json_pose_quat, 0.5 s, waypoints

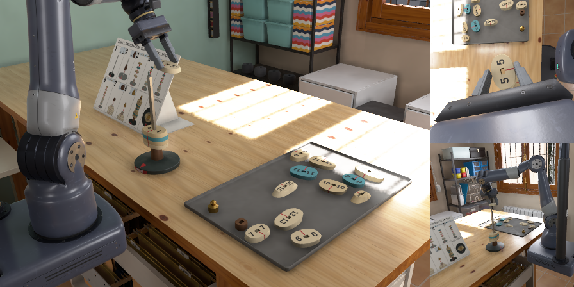R 452 124 324, 14 -50 -86, -96 -27 0, 52. Base. Camera -228 -888 647, 58 69 -43, 76 -65 -3
{"arm": {"position": [0.452, 0.124, 0.324], "rotation": [0.162, 0.769, -0.580, 0.214], "gripper": 0.052}, "base": [0.000, 0.000, 0.000]}

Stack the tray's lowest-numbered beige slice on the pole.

{"arm": {"position": [0.426, 0.177, 0.321], "rotation": [0.228, 0.698, -0.630, 0.253], "gripper": 0.047}}
